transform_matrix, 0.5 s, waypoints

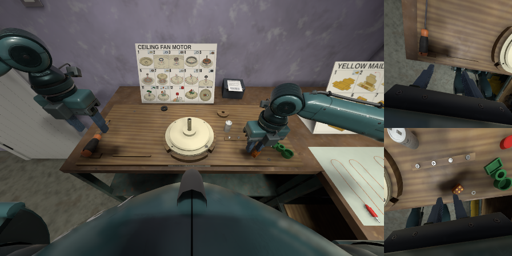R 361 -221 75, 0 0 -100, 7 -100 0, 25. L 368 303 176, 0 0 -100, -7 -100 0, 66. Base. Head 0 48. Camera 108 0 464, 67 0 -74, 0 -100 0
right matrix: 0.998 0.068 0.004 0.361 0.068 -0.998 0.003 -0.221 0.004 -0.003 -1.000 0.075; gripper: 0.025
left matrix: 0.998 -0.066 0.005 0.368 -0.066 -0.998 0.004 0.303 0.005 -0.004 -1.000 0.176; gripper: 0.066
base: 0.000 0.000 0.000
head: -0.001 0.839

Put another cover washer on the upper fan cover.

right matrix: 0.964 -0.266 0.002 0.352 -0.266 -0.964 -0.003 -0.298 0.003 0.002 -1.000 0.054
left matrix: 0.998 -0.066 0.005 0.368 -0.066 -0.998 0.005 0.303 0.005 -0.006 -1.000 0.176
head: -0.002 0.837
